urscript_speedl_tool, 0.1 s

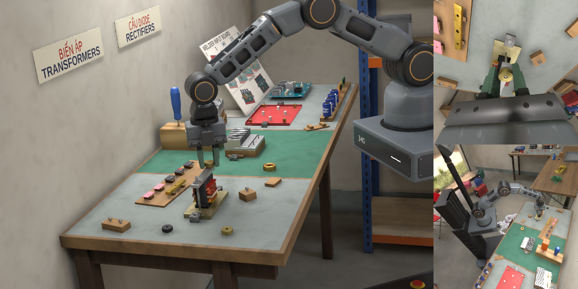R -77 541 1407, -1 100 0, 99 1 14, 26. Base. Camera 644, -4 33 94, 99 10 0

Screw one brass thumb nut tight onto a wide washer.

speedl(in_tool([0.002, 0.002, -0.007, 0.00, -0.01, 2.07]), a=5)
rq_move(212)
set_base([0.000, 0.000, 0.00])
